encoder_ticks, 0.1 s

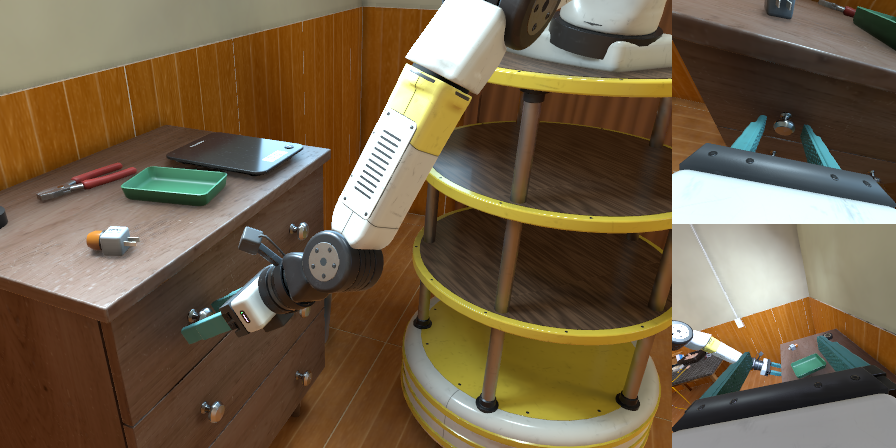R joints 38 30 -1 135 93 72 12, 540 -191 472, 69 70 -19, 70 -71 -6, 110. L joints 29 89 8 64 82 38 29, 768 186 56, 58 -58 -57, -71 -70 0, 60. Camera 834 886 547, -32 -84 -44, -94 35 0
2476,2389,2032,3589,3107,2871,2185,110,2374,3062,2142,2778,2975,2475,2379,60

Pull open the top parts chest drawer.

2476,2389,2032,3589,3107,2871,2185,110,2370,3068,2145,2770,2979,2470,2380,60
